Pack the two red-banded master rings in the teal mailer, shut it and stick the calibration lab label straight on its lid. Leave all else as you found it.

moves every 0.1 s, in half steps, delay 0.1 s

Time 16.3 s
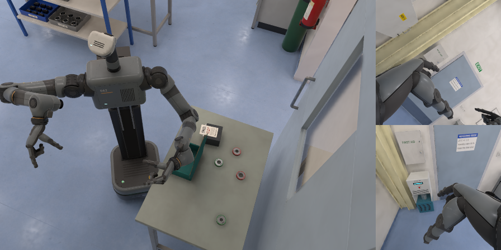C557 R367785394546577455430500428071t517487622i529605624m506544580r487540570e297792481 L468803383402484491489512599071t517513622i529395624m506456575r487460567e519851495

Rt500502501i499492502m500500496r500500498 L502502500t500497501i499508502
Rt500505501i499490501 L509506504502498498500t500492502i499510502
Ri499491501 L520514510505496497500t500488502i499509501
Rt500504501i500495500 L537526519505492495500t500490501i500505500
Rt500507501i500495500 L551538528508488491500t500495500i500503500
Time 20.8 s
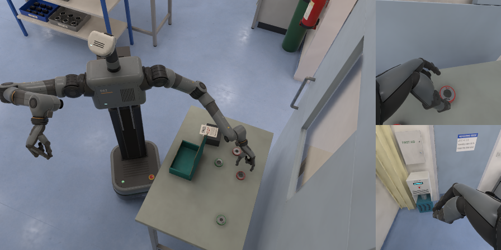C557 R367785394546577455430500428000t516538624i524549624m506544574r487540566e297792481 L607911447477581446405492530050t517499623i528409625m506456575r487460567e532843539

Rt501503499i500501500m500500499
Rt501502499i500502501m500500501r500500501
hold
Rt501504499i500501500
Rt501506499i500497499m500500499r500500499
Rm500500498r500500498
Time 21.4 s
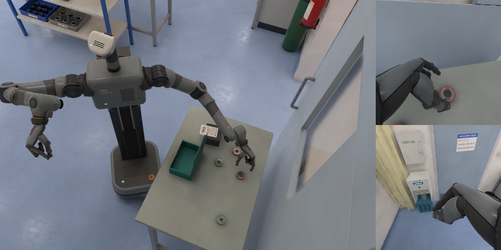C557 R367785394546577455430500428000t516538624i524550625m506544574r487540566e297792481 L607911447477581446405492530050t517499623i528409625m506456575r487460567e532843539

Rt501504499
Rt501503499i500499500
Rt501502499i500499500
Rt501503499
Rt501503499i500497499
hold
hold
Rm500500499r500500499
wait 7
Ri500499499
hold
hold
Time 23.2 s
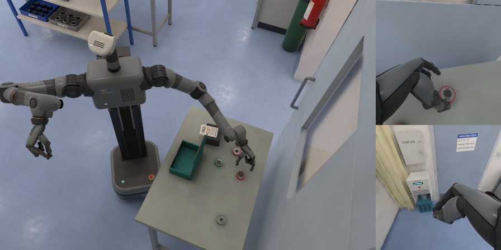C557 R367785394546577455430500428000t516539624i524549624m506544571r487540563e297792481 L607911447477581446405492530050t517499623i528409625m506456575r487460567e532843539

Rt500502499i500501500
Rm500500501r500500501
Ri500502500m500500502
Rr500500502
Ri500501500m500500501r500500501
hold
hold
hold
Rm500500499
hold
Ri500502500
Rr500500499
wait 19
Ri500502500
hold
Ri500502500
Ri500502500
Ri500502500
Ri500502500
Ri500502500
hold
hold
hold
Ri500503501
hold
Ri500502500
Rt501504498i500500499m500500499
Rm500500498r500501499 L499508496
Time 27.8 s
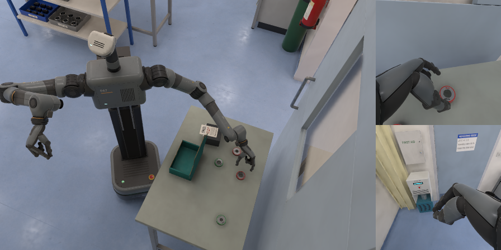C557 R367785394546577455430500428000t515538623i524549624m506544572r487540564e297792481 L607911447477581446405492530050t517499623i528409625m506456575r487460567e532843539

Rt501503499r500501498 L496518491
L492532486
Rm500500499 L491546484
Rt501504499 L491550484
L494544489
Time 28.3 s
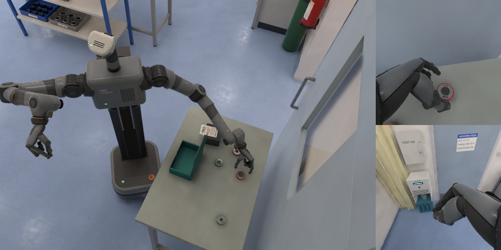C557 R367785394546577455430500428000t515537623i524548624m506544570r487541562e297792481 L606918444476581446405492530050t517499623i528409625m506456575r487460567e531846534

L497536493
Ri500502500 L499528496
Ri500502500 L498520498
Ri500502500 L498512498
Ri500502500 L500506500
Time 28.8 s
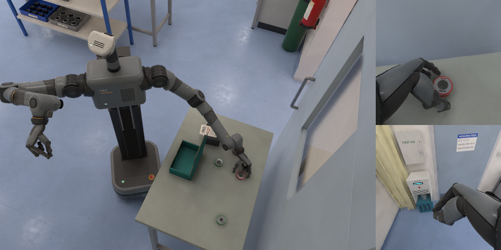C557 R367785394546577455430500428000t515537623i524548624m506544569r487541562e297792481 L604927442476581446405492530050t517499623i528409625m506456575r487460567e529849527

Ri500502500
Rt500503499i500502500
Ri500502500
Ri500502500
Rt501503499i500502500 Li500499500
Ri500502500 Lt500497501i500501500
Ri500502500r500500499 Lt500492500i500506500
Ri500502500 Lt500487500i499511500
Ri500502500 Li499511500
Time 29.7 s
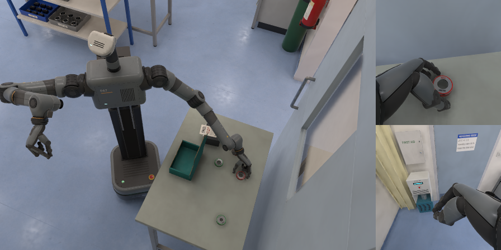C557 R367785394546577455430500428000t515537623i524548624m506544569r487541562e297792481 L604928442476581446405492530047t517497624i527410625m506456575r487460567e529849526

Ri500502500 Lt500490500i499511500
Ri500502500 Lt500499500i500502500
Ri500502500 Lt500490499i499510498m500500497r500500498
Ri500502500 Lt501480497i499520496r500500497
Ri500502500 Lt501476496i498523495m500500497
Ri500502500 L500496500t502472494i498525494m500500497r500500497
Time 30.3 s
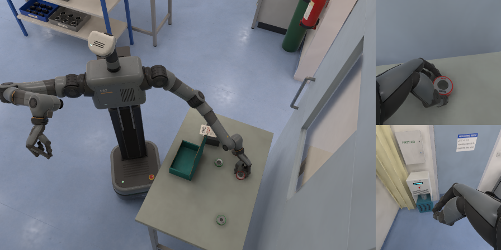C557 R367785394546577455430500428000t515537623i524548624m506544569r487541561e297792481 L604928442476581446405492530031t517486624i526421625m506456573r487460565e529849526

Ri500502500 L502490502t502472494i498526494m500500497r500500497
Ri500502500 L502476509m500500497
Ri500502500 L503464517500498498500t505473495m500500497r500500497
Ri500502500 L498452532
Ri500502500 L494446550502496498500t507473494m500500497r500500497
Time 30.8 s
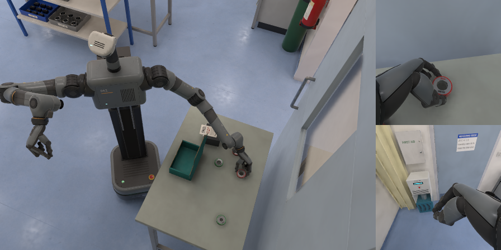C557 R368785394546577455430500428000t515537623i524548624m506544569r487541561e297792481 L605923444477581446405492529029t514485623i526422625m506456569r487460561e529848531

Ri500502500 L489446567504494499500
Ri500502500 L484450580504492499500t507474495m500500497r500499498
Ri500502500 L478458590506492499500e473478595
Ri500502500 L472464592506492499500e466476591
Ri500502500 L463470593504492499500m500499499r500499499e456478587
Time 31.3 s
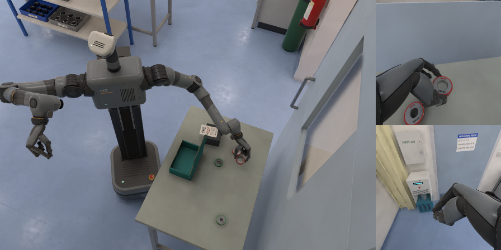C557 R368785394546577455431500428000t515537623i524548624m506544569r487541561e297792481 L602910463482584449403493522029t515485623i526421625m506456565r487459558e525844555

Ri500502500 L457474594504492499500e447478583
Ri500502500 L450478590506492499500e440480578
Ri500502500 L443480585506492499500e435478571
Ri500502500 L435484581506492499500
Ri500502500 L428486576506494499500
